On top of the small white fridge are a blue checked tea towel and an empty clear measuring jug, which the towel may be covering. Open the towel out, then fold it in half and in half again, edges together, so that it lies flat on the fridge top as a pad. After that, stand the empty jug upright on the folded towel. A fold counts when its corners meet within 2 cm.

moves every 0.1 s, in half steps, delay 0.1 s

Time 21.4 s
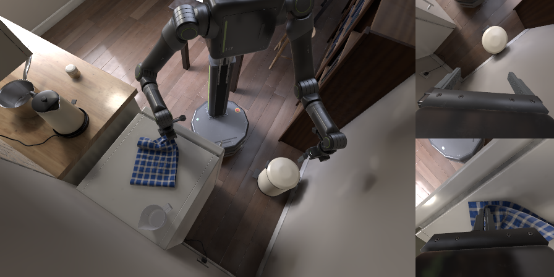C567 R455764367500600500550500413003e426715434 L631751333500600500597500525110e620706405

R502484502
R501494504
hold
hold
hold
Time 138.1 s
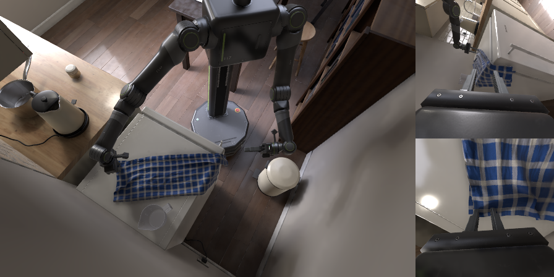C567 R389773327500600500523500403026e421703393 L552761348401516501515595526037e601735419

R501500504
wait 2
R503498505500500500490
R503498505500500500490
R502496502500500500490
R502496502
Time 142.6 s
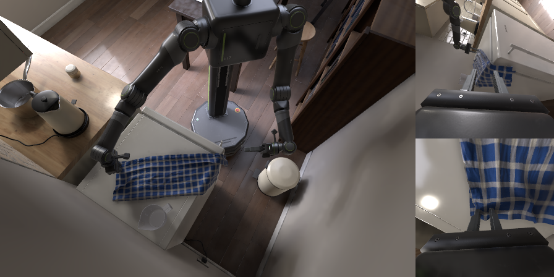C567 R390774327500600500523500403020e421703392 L553761348401516501515595526037e601735419

R503498505500500500490
R501498504500500500495
R501498504500500500495
hold
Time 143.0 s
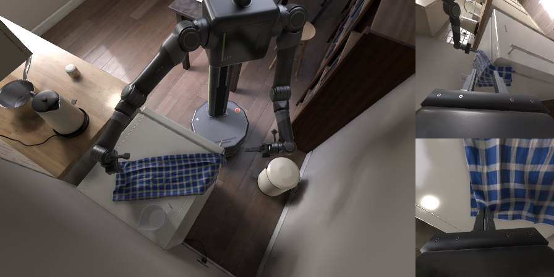C567 R390774327500600500523500403003e421703392 L553761348401516501515595526037e601735419

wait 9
R502498502
hold
hold
hold
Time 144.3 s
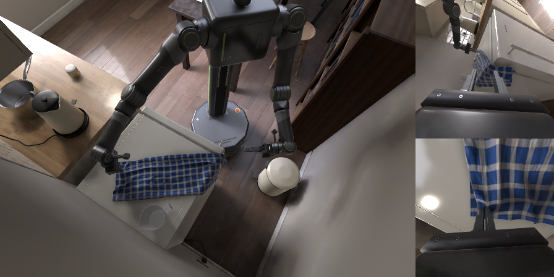C567 R390774327500600500523500403003e422703392 L553761348401516501515595526037e601735419

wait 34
R501494504
R503490507
R504492513
R507494521
R507496523
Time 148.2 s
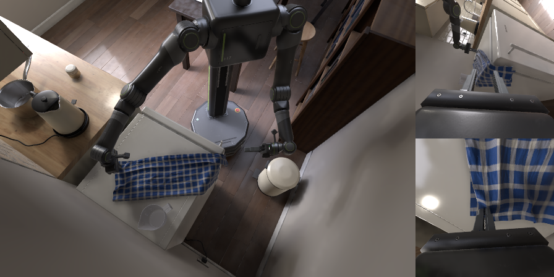C567 R391773329500600500523500403002e419704396 L552761348401516501516595526037e601735419

R505498521
R504502511
R502504502500500500510
R502502498
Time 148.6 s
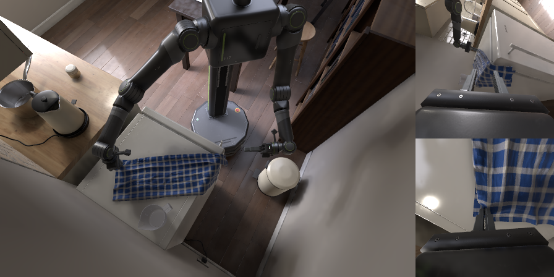C567 R391773331500600500523500403002e418704398 L552761348401516501515595526037e601735419

hold
hold
hold
hold
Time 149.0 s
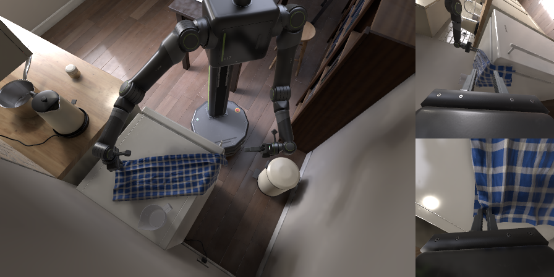C567 R391774331500600500523500403012e418704398 L553761348401516501516595526037e601735419

R502498502500500500507
hold
hold
hold
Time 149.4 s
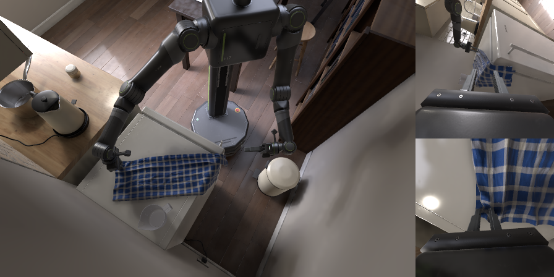C567 R391774331500600501523500403019e418704398 L553761348401516501515595526037e601735419

R504496503498500500505
R504492503
R502488500500500502512
R503486496
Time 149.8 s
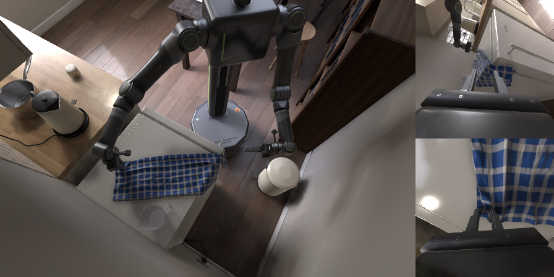C567 R391773331500600500523500403031e418704398 L552761348401516501516595526037e601735419

R505488493500500500506
R507494493
R507498495
hold
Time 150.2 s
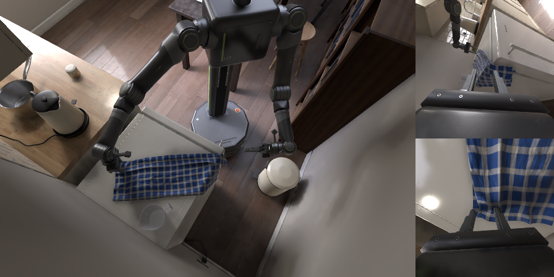C567 R392772329500600500523500403042e419704396 L553761348401516501515595526037e601735419

R502498502
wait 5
R502498502
hold
hold
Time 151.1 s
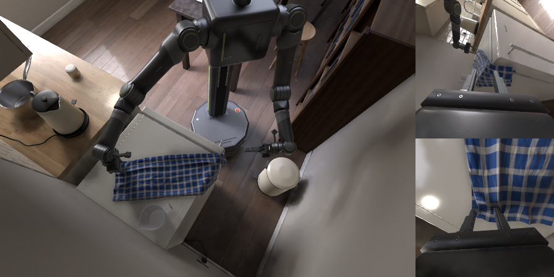C567 R392772328500600500523500403042e419704395 L552761348401516501515595526037e601735419

hold
R500494498500500500495
R499490492500500500492
R500494488
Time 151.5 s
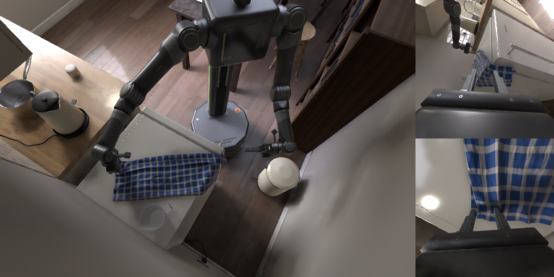C567 R392771327500600500523500403042e420703395 L552761348401516501516595526037e601735419

R500500488
R501506494
R502508500
R502506502
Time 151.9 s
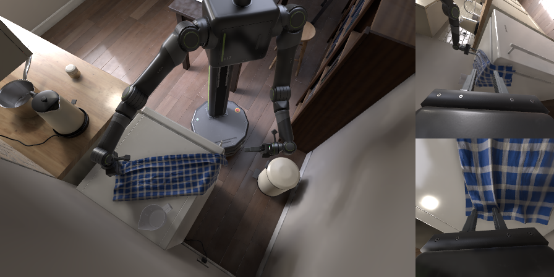C567 R392773324500600500523500403034e423703389 L553761348401516501515595526037e601735419

R501504504
R501502504
hold
hold
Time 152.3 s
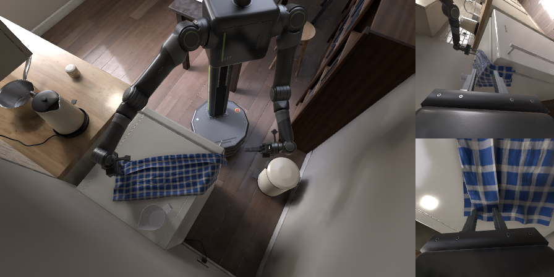C567 R391774324500600500523500403034e424703389 L553761348401516501515595526037e601735419

R501500504500500500490
R503500505500500500490
R503500505500500500490
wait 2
R501500506500500500490
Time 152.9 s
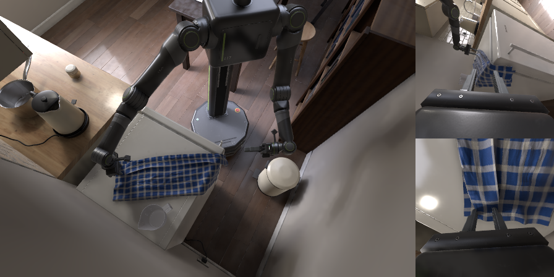C567 R391774324500600500523500403024e424703389 L552761348401516501515595526037e601735419

R501500506500500500490
R501500506502500500491
R503500507502500500493
hold
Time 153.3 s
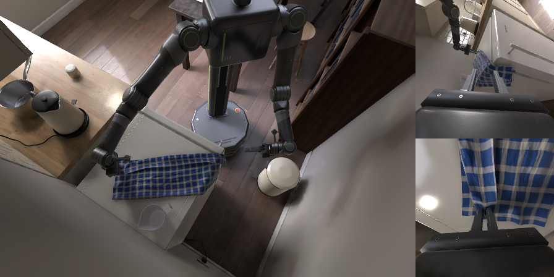C567 R391774324500600500523500403006e424702389 L553761348401516501515595526037e601735419

R503500505500500500495
hold
hold
hold
